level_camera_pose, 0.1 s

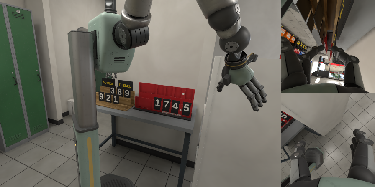R 377 146 531, 46 81 36, 50 10 -86, 126, tips 0 -75 145, 23 74 147, 0 74 147, -23 74 147. L -258 268 1490, 52 78 -34, 45 8 89, 18, tips 0 18 145, 23 -101 131, 0 -17 147, -23 -102 129. Base. Camera 529, 1 28 96, 100 -4 0
R594536383546581536550510414126t500500500i500500500m500500500r500500500 L435567622552578466545508589018t500500500i500500500m500500500r500500500 B500500500

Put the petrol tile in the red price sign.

L425566630543585469545509589019t500501500i500498498m500500499r500501501
